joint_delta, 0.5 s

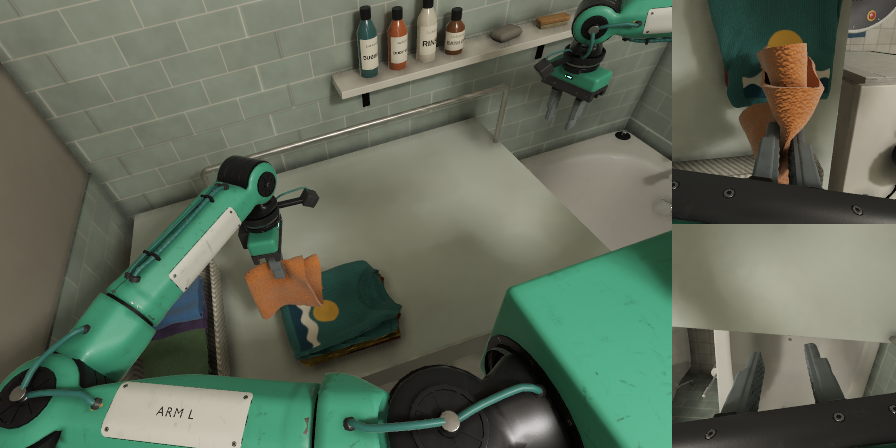R joints 122 51 -121 103 -72 81 -59, 581 -301 286, 1 0 -100, 97 25 1, 39. L joints 91 70 -89 116 96 -98 125, 472 373 223, -14 2 -99, -97 19 14, 9. Torso joints 695. Base. Camera 5 320 820, 66 -10 -74, -29 -95 -13

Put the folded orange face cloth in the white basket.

L490597507506507468454496 B500500500
